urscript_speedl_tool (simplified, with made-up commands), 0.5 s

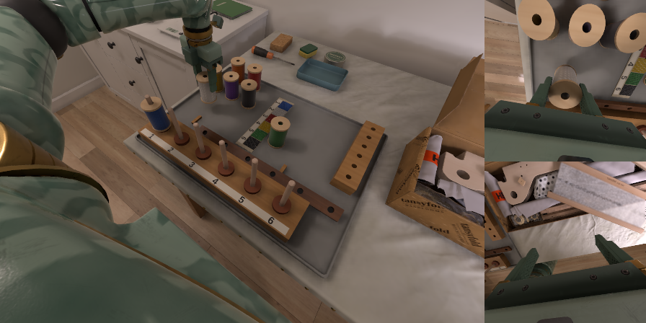R 583 140 -4, 0 100 0, 81 0 -59, 110. L -108 358 512, -2 100 0, 74 1 -67, 50. Base. Head 36 57. Camera 463, 0 84 54, 100 0 0

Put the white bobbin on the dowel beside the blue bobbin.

right: speedl(in_tool([0.000, 0.000, 0.000, 0.00, 0.00, 0.00]), a=5)
right: rq_move(0)
left: speedl(in_tool([-0.137, 0.068, -0.142, 0.00, 0.00, 0.00]), a=5)
left: rq_move(163)
set_base([0.000, 0.000, 0.000])
set_head([0.00, 0.00])
